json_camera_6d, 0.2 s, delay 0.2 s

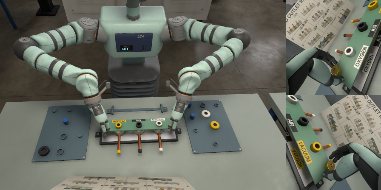R -159 128 801, -4 65 76, 43 69 -58, 33, tips 13 17 105, 20 62 106, 5 62 106. L 127 119 819, -3 65 76, 33 -71 62, 32, tips 13 -17 104, 20 -61 105, 6 -62 105. Base. Camera 771, 2 -66 -75
{"right": {"position": [-0.159, 0.128, 0.801], "rotation": [0.904, -0.301, 0.305, 0.427, 0.694, -0.580], "gripper": 0.033, "thumb": [0.013, 0.017, 0.105], "index": [0.020, 0.062, 0.106], "middle": [0.005, 0.062, 0.106]}, "left": {"position": [0.127, 0.119, 0.819], "rotation": [-0.945, -0.263, 0.193, 0.325, -0.713, 0.621], "gripper": 0.032, "thumb": [0.013, -0.017, 0.104], "index": [0.020, -0.061, 0.105], "middle": [0.006, -0.062, 0.105]}, "base": [0.000, 0.000, 0.000]}

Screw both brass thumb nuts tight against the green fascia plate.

{"right": {"position": [-0.160, 0.129, 0.799], "rotation": [0.290, -0.716, 0.635, 0.957, 0.236, -0.172], "gripper": 0.033, "thumb": [0.013, 0.017, 0.105], "index": [0.020, 0.062, 0.106], "middle": [0.005, 0.063, 0.105]}, "left": {"position": [0.127, 0.120, 0.818], "rotation": [-0.871, 0.360, -0.334, -0.491, -0.662, 0.566], "gripper": 0.032, "thumb": [0.013, -0.016, 0.104], "index": [0.020, -0.061, 0.105], "middle": [0.006, -0.062, 0.105]}, "base": [0.000, 0.000, 0.000]}
